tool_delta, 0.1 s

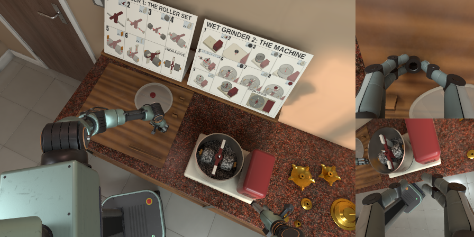R 311 918 17, -5 90 44, 78 31 -55, 25, tips 0 -22 145, 12 20 147, -12 21 147. L -106 1271 463, 0 100 0, -93 0 37, 21, tips 0 19 145, 12 -19 147, -12 -20 147. Base. Camera 1300, 0 92 38, 100 0 0

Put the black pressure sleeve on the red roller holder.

R500500500500500500499t500501500i500500500m500500500 L498491472499500502485t500487495i500512496m500511496 B500500500
